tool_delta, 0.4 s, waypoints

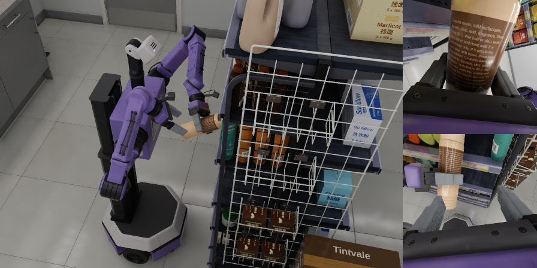R -58 1079 1124, 68 71 17, 24 0 -97, 94. L 39 1188 1197, 23 49 -84, -53 -66 -53, 71. Camera 2368, 2 71 70, 100 -2 0

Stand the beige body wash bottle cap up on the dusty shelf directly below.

R500505498501500499500 L471470525490533544481
